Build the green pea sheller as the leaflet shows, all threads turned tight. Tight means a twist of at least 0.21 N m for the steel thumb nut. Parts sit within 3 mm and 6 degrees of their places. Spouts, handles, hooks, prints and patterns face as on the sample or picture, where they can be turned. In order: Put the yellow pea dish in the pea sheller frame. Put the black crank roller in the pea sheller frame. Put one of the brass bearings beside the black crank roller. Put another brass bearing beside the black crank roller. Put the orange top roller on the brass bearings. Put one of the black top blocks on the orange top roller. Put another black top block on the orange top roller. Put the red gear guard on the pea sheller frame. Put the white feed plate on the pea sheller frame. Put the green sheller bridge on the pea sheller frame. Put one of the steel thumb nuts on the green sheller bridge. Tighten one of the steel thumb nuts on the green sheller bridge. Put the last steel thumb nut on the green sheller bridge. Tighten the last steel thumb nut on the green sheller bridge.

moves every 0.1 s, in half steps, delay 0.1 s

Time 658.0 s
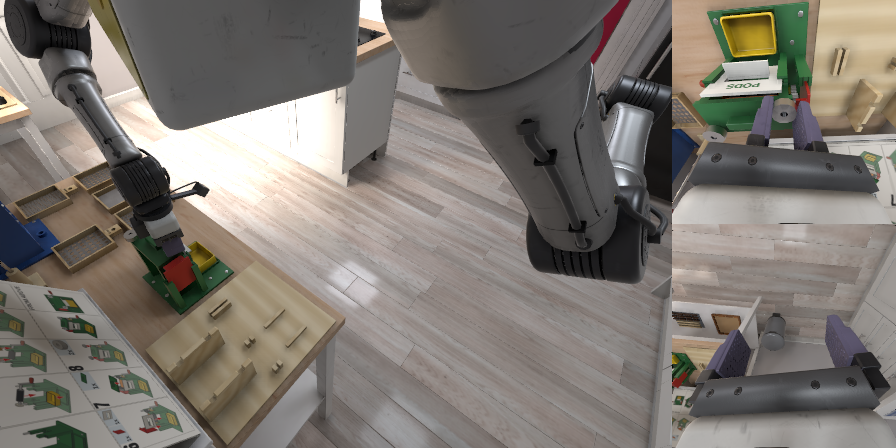C546 R619606379498600507591504459094e570566311 L414644368500600500540500408027e373554425

L502500501499622497500
L503500499500624500500e546528544
L503500499500624500500
L503500499500624500500
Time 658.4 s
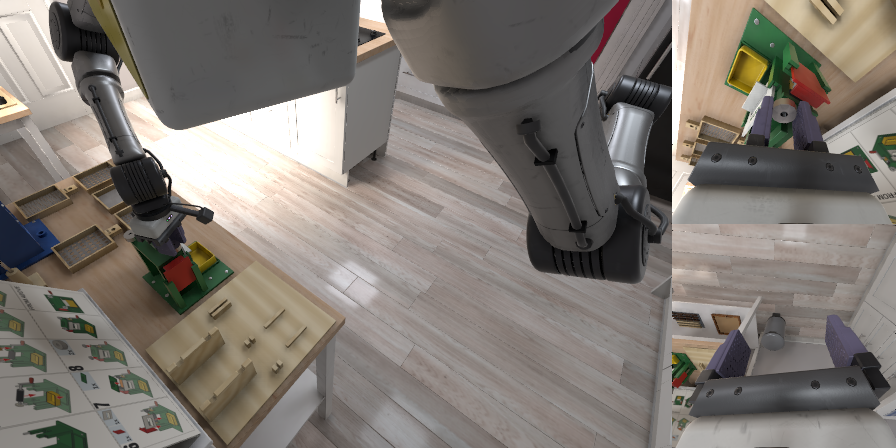C546 R619606379498600507591504459094e570566311 L414644368500600500453500412027e382560434

L503500499498624499500
L503500499498622499500e551524533
L501502498500622500500
L501502498500624500500
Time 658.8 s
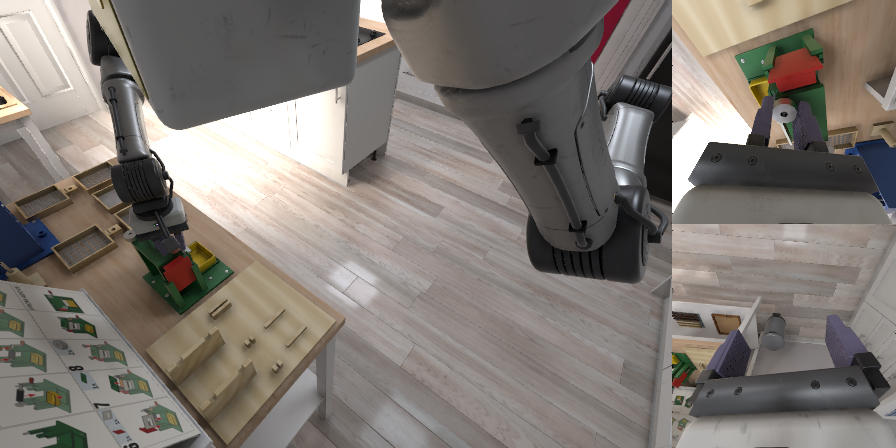C546 R619606379498600507591504459094e570566311 L414644368500600500402500481027e392565440

L501502498500624500500
L501502498500624500500e561524522
L501502498500622500500
L501502498498622499500
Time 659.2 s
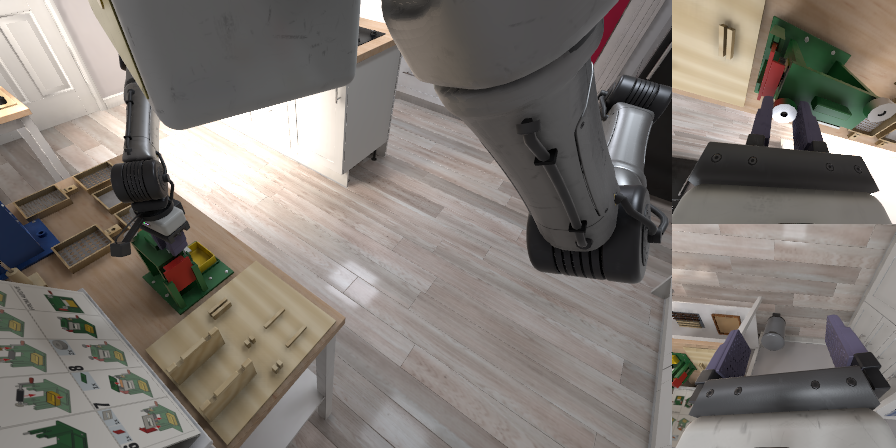C546 R619606379498600507591504459094e570566311 L414644368500600500424500565027e404569444

L501502498498624499500e573526513
L500500500500624500500
L500500500500622500500
L500502500500618500500e552514501
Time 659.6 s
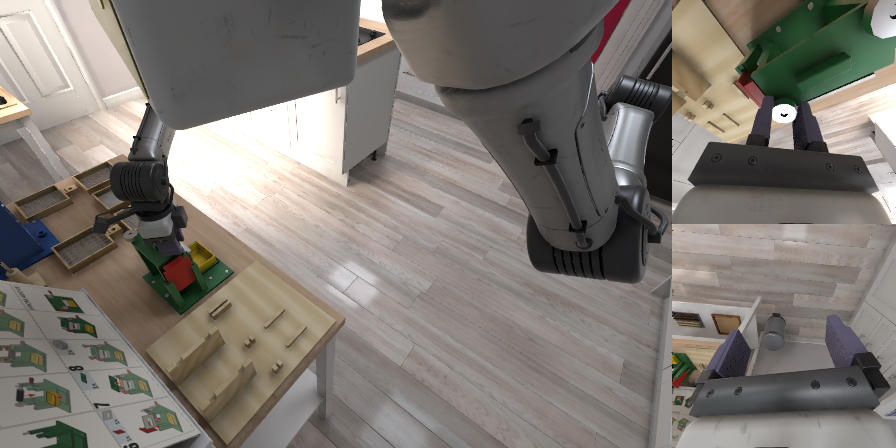C546 R619606379498600507591504459094e570566311 L414644368500600500503500600027e419574447

L500502500500616500500e521506500
L500502500500618500500e514504499
L500500500500620500500
L500500500500618500500
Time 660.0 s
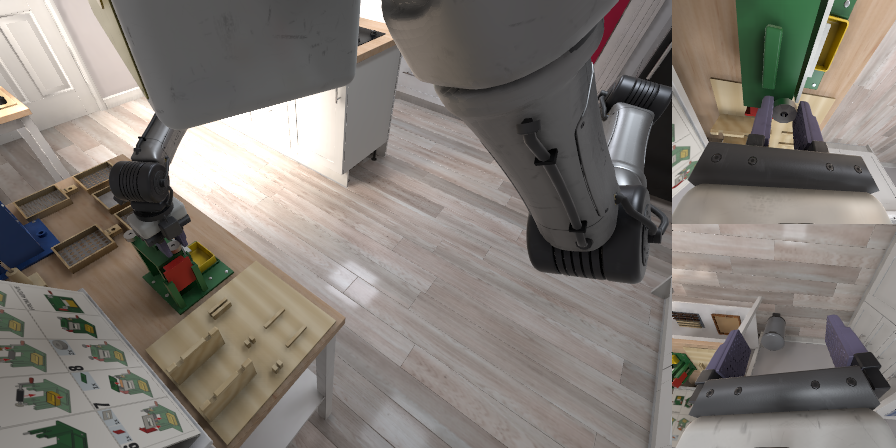C546 R619606379498600507591504459094e570566311 L414644368500600500578500562027e426576446

L499502502500582500500
L501500503500534500500
hold
hold
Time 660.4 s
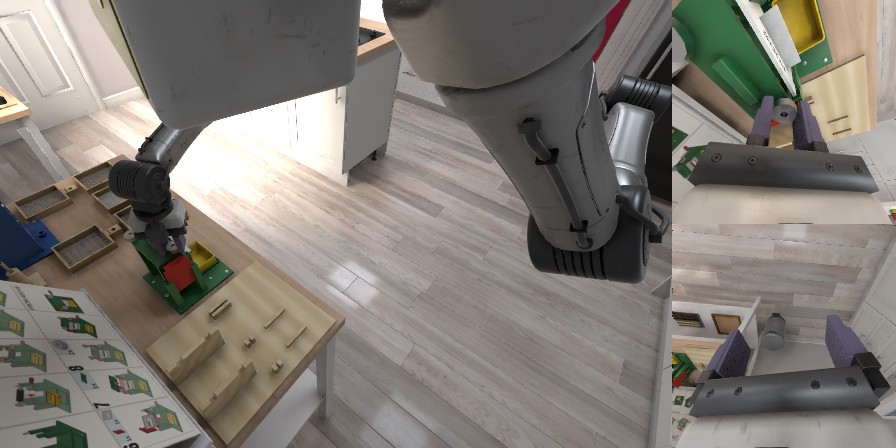C546 R619606379498600507591504459094e570566311 L414644368500600500598500519027e434578445

L501500503500498500510
L501500503500498500508
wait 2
L500500500
hold
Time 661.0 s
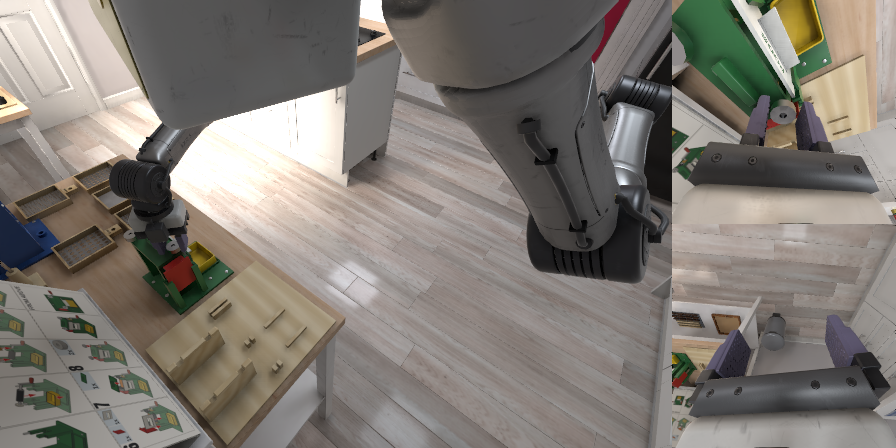C546 R619606379498600507591504459094e570566311 L414644369500600500598500519035e434578445

hold
L501492498500490500500e476494505
L501484498500476500500e449488513
L497484501500442500500e427480512
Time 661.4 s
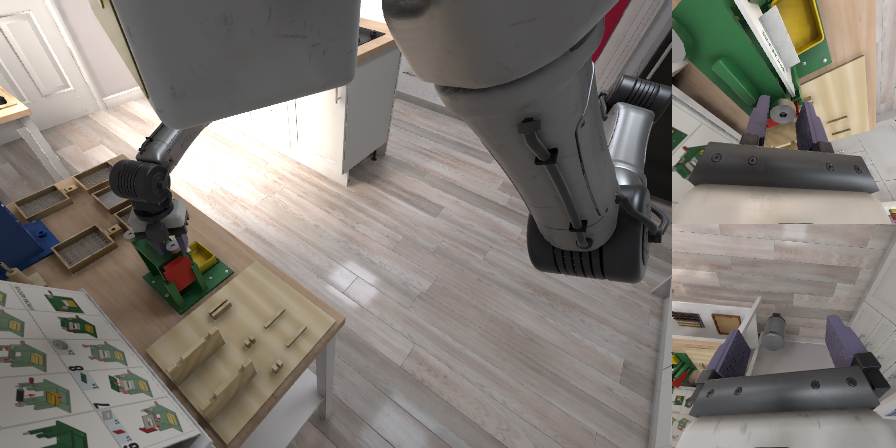C546 R619606379498600507591504459094e570566311 L414643368500600500597500524035e429577446

L499494502500406500500
L500498500500386500500
L500500500500380500500
L498500499500380500500
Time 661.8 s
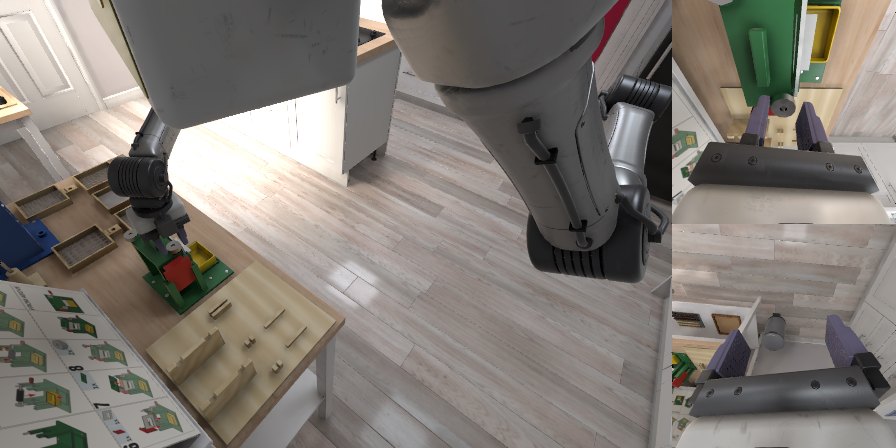C546 R619606379498600507591505459094e570566311 L414642368499600500560500580035e412572447

L499500502500380500500
L500500500501380498500
L500500500501380498500
L500500500500380500500
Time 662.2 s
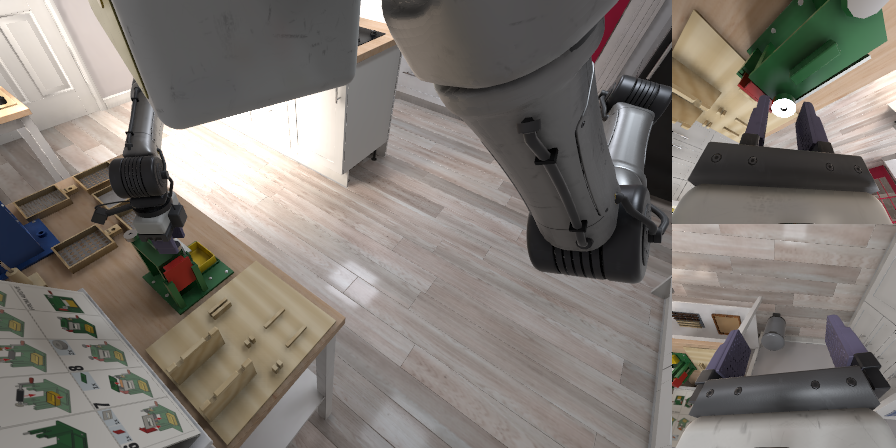C546 R619606379498600507591505459094e570566311 L414642368500600500476500597035e398567443

L500500500500380500500e452480480
L500500500500380500500
L501500498500380500500
L500500500500380500500
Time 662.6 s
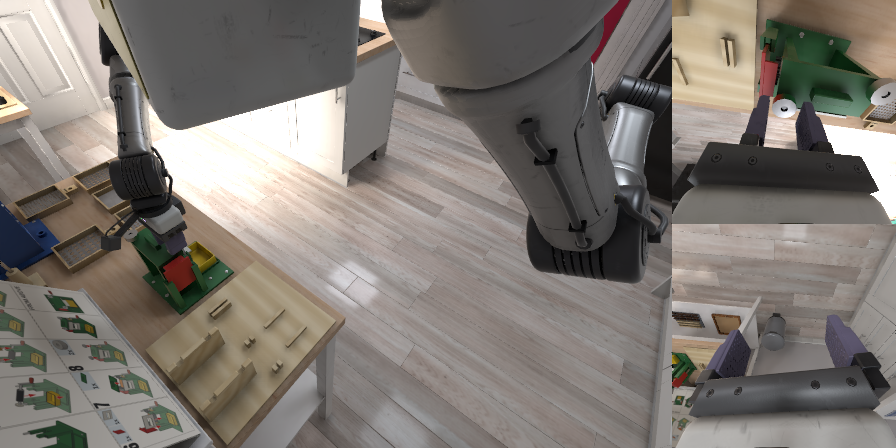C546 R619606379498600507591505459094e570566311 L414642368500600499410500543035e387562438

L500500500500380500500
L500500500500380500500
L500498500500380500500e461478467
L500500500502380501500
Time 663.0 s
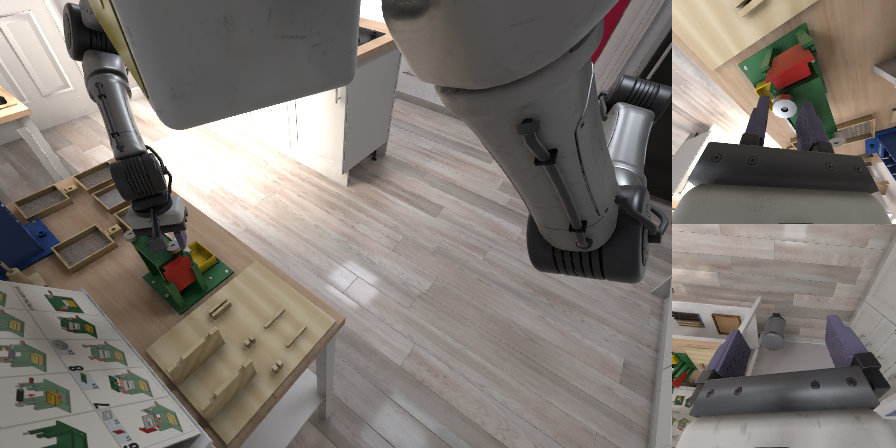C546 R619606379498600507591505459094e570566311 L414642368500600499410500457035e378557431

L500500500500380500500
L499500497500382500500e468478464
L500500500500384500500
L502500501500384500500e469478457
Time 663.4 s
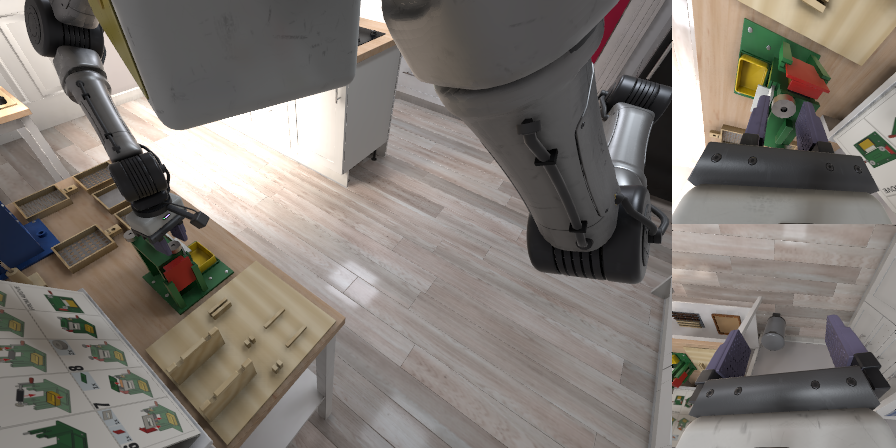C546 R619606379498600507591505459094e570566311 L414642368500600499475499403035e371552423

L498498499500382500500
L500498500502380501500
L501500498500380500500e470470431
L501500498500380500500
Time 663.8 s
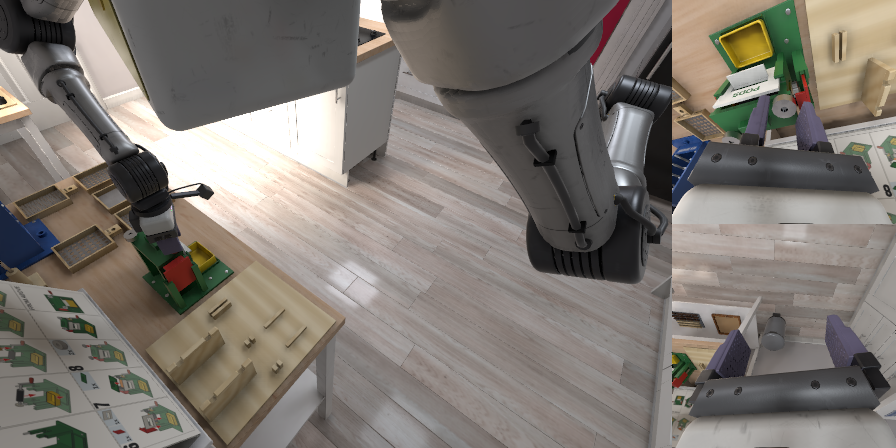C546 R619606379498600507591505459094e570566311 L414642368500600500558500418035e364546410

L499500502500380500500e477468426
L498506499500380500500e492488461
L500516500502382501465e505508491
L503516502502416501500e506512501
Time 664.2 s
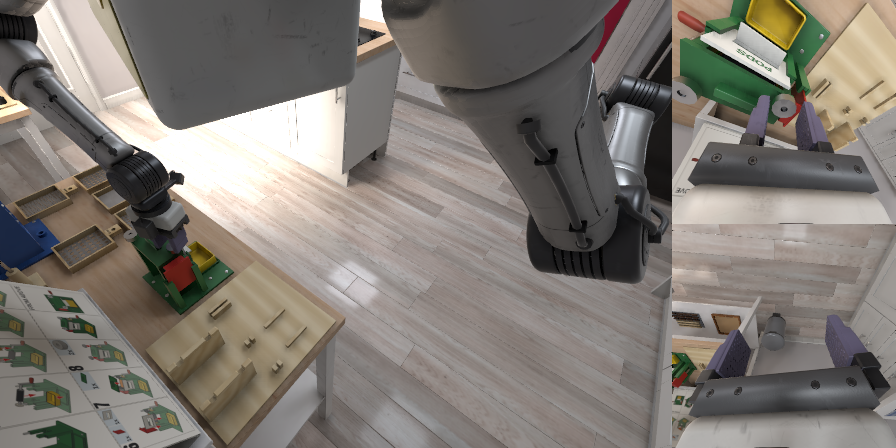C546 R619606379498600507591505459094e570566311 L414643368500600499600500492035e361543401

L500508500500462500500e503506502
hold
hold
hold
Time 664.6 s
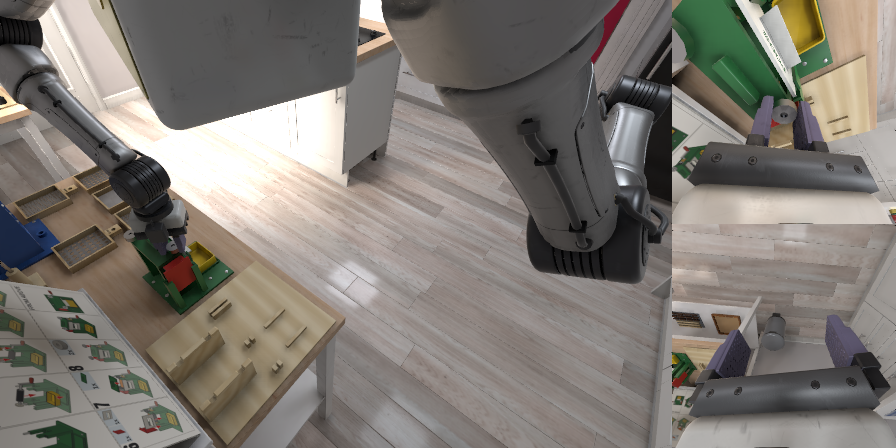C546 R619606379498600507591504459094e570566311 L414644368500600500598500520027e362544401

hold
hold
L502500501500548500500
L502500501500594500500
L502500501500614500500e530532578
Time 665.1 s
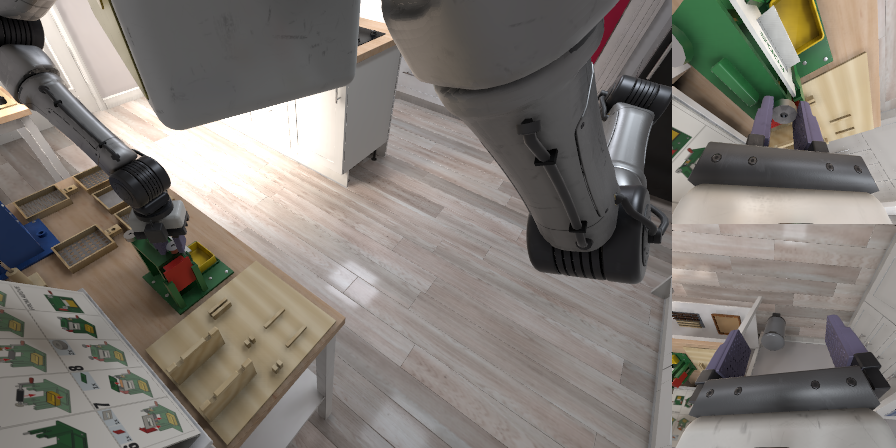C546 R619606379498600507591504459094e570566311 L414644368500600500600500497027e364547407

L502500501500616500500
L502500501498618499500
L502500501498618499500e537530562
L502500501500616500500
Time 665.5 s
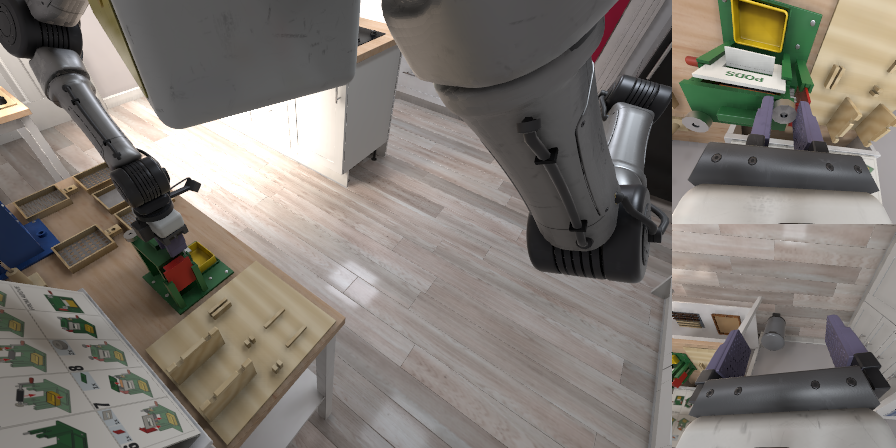C546 R619606379498600507591504459094e570566311 L414644368500600500564500423027e371553421

L502500501501616498500
L502500501499618497500e541524546
L502500501498618499500
L502500501500616500500
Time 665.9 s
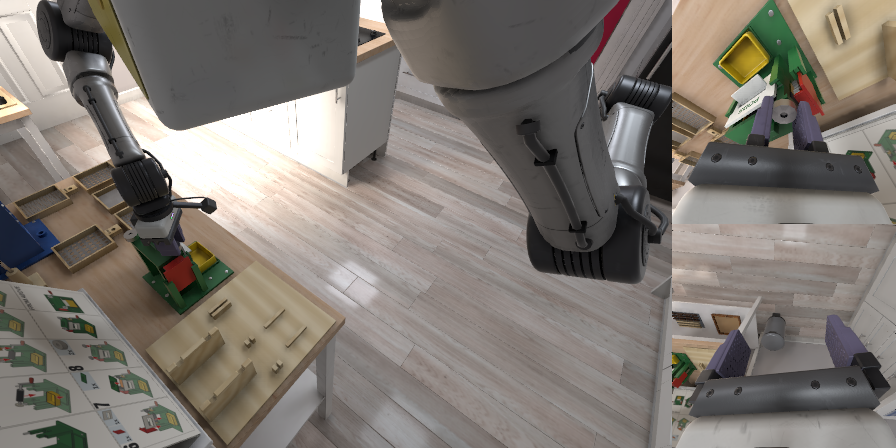C546 R619606379498600507591504459094e570566311 L414644368500600500485500401027e379558431

L500500500500616500500
L500500500500618500500e547524535
L500500500500618500500
L500500500500616500500
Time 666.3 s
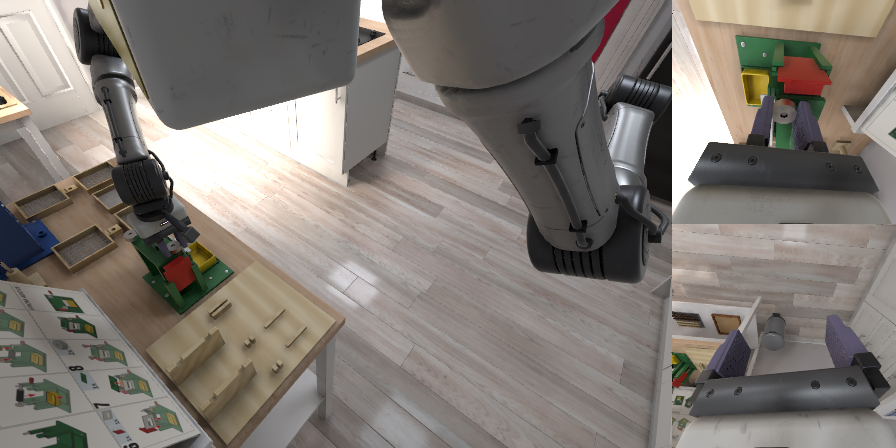C546 R619606379498600507591504459094e570566311 L414644368500600500415500447027e388563438

L500500500500614500500
L500500500498616499500e553522525
L500500500498616499500
L500500500500616500500
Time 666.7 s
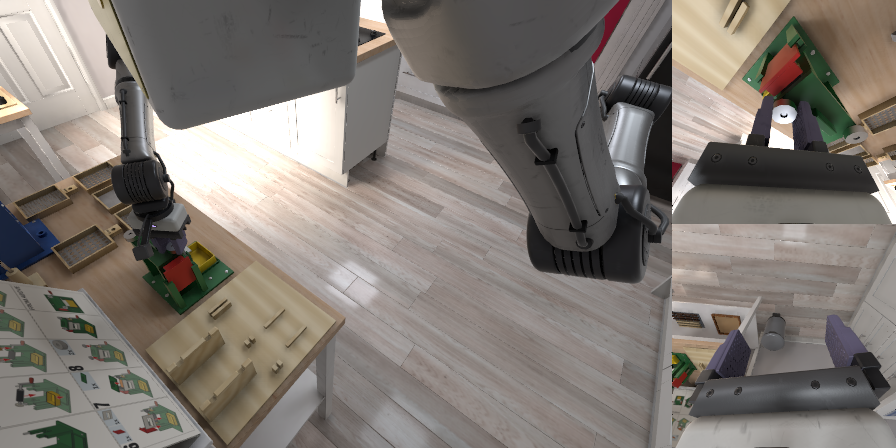C546 R619606379498600507591504459094e570566311 L414644368500600500404500528027e399567443

L500500500500614500500
L500500500500616500500e565524515
L500500500500616500500
L500500500498616499500e560520508
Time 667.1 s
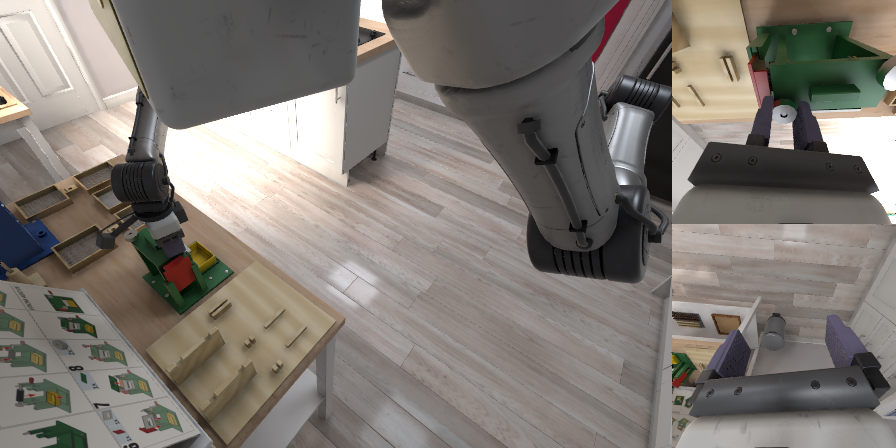C546 R619606379498600507591504459094e570566311 L414644368500600500458500591027e412572446

L500500500498614499500e530510503
L500500500498614499500e512504502
L500500500498614499500e500500500
L500500500500602500500e487494499
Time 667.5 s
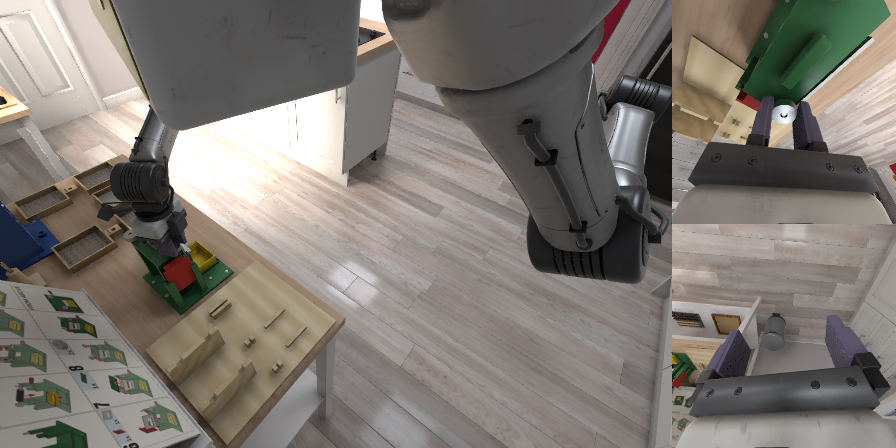C546 R619606379498600507591504459094e570566311 L414644368500600500539500592027e416574446

L500500500500584500500e496498500
L500500500500550500500
hold
hold
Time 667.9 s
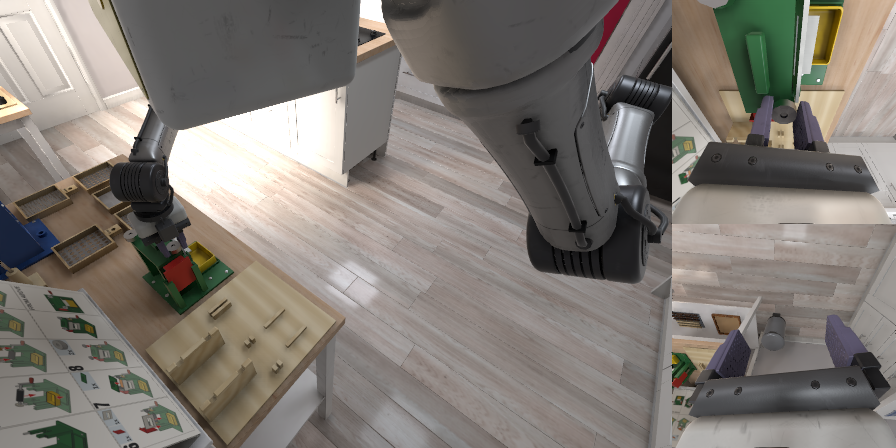C546 R619606379498600507591504459094e570566311 L414645368500600500578500563028e416573446

hold
L500500500500504500510
L500500500500502500505
hold
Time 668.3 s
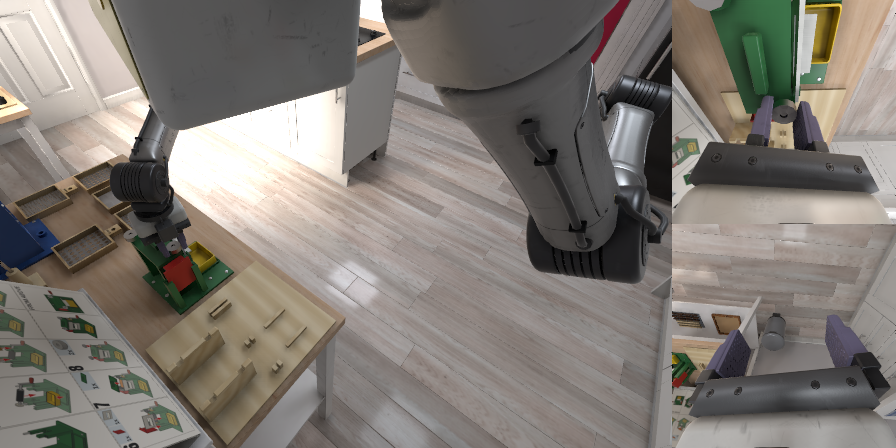C546 R619606379498600507591504459094e570566311 L414645368500600500578500562028e416574446

hold
hold
hold
hold
hold
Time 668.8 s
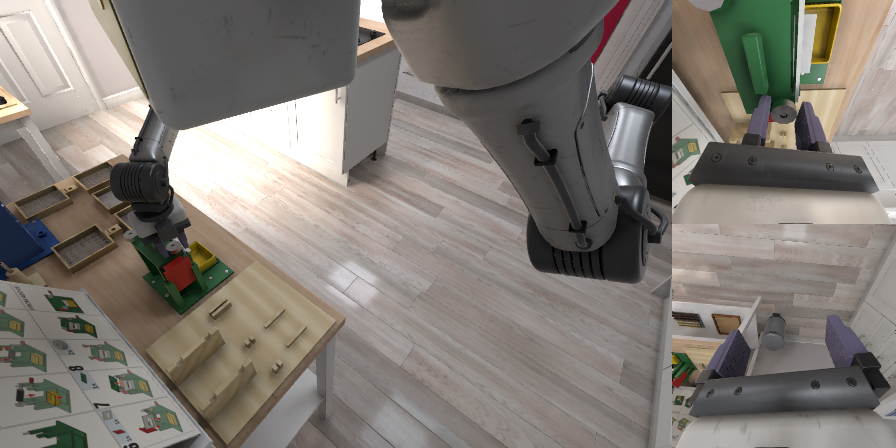C546 R619606379498600507591504459094e570566311 L414645368500600500578500562033e416574446

L500494500
L502482501
L498474503498500499507
L494470510496498495500
L474476522493496492500e457464529
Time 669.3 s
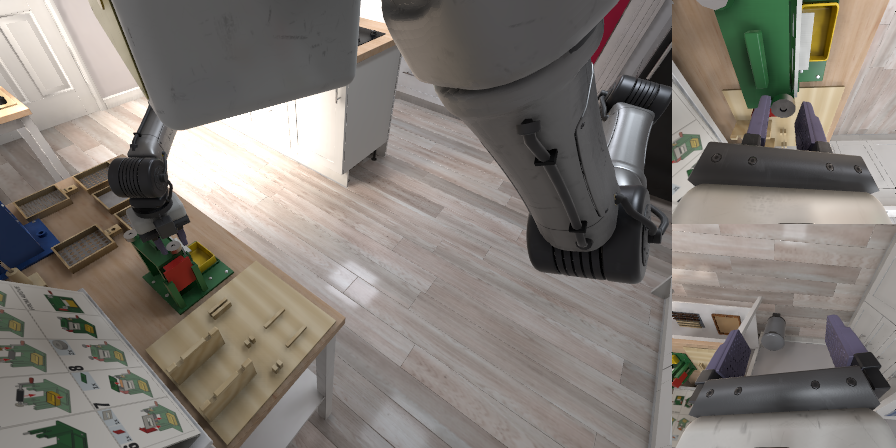C546 R619606379498600507591504459094e570566311 L414641369501600499578500562033e414571449

L449488538492494489500e432446536
L426498546491494488500e421430536
L419502551487492486500e423424535
L417502550485490485500e437428531
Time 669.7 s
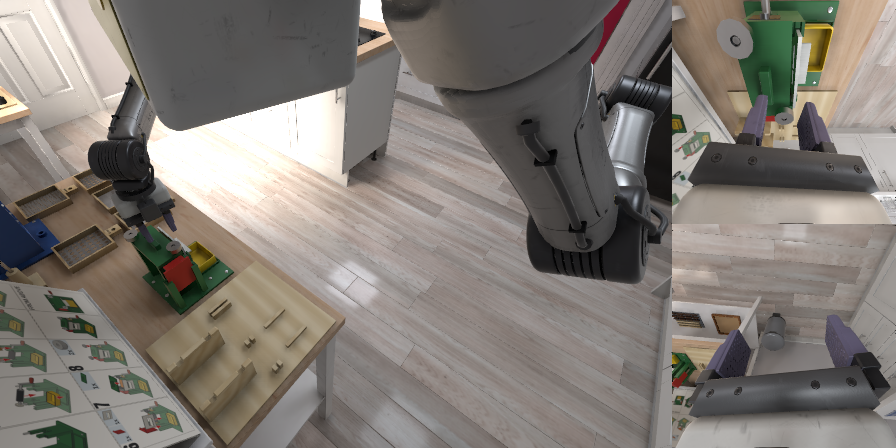C546 R619606379498600507591505459094e570566311 L402638377509599493575498566040e399558456

L417502550484490484500e441430524
L418508548484492484500e453442515
L420520549485492482500
L436542540483490481500
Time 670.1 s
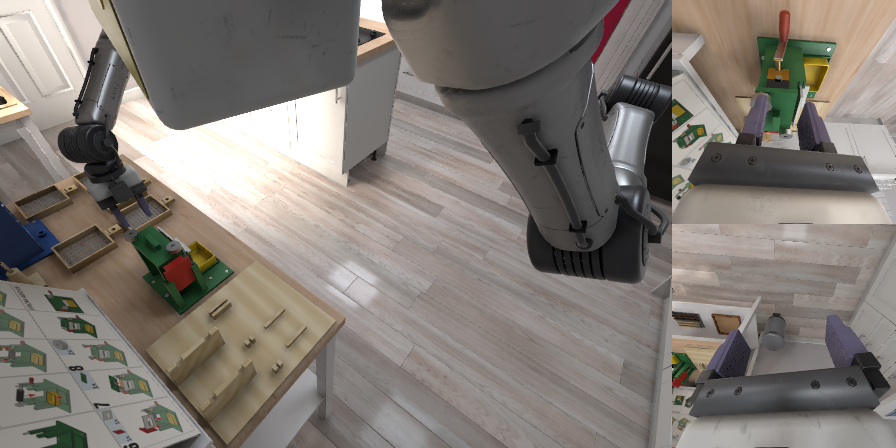C546 R619606379498600507591505459094e570566311 L385640387521596483571498571040e389546460

L456568526482490483500
L477586512483490486500
L489592503483492486500
L496584500485494490500
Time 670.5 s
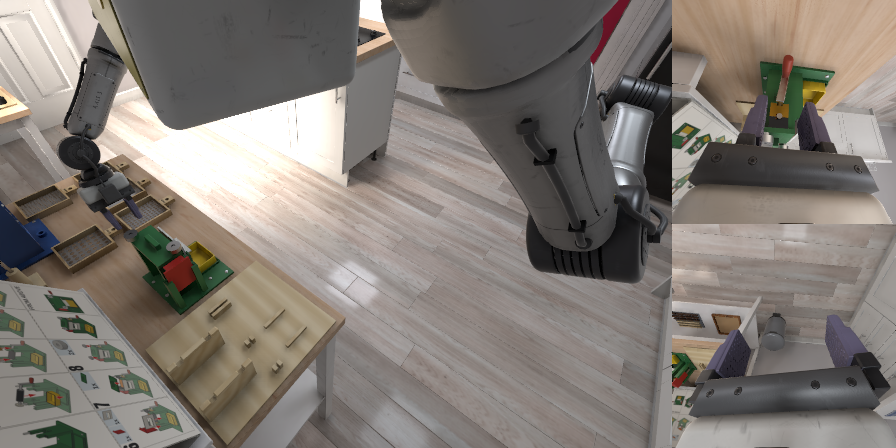C546 R619606379498600507591504459094e570566311 L376655392534590473565499576040e391556451

L502570497492496493500
L510558494497496498500
L516550488
L517540486
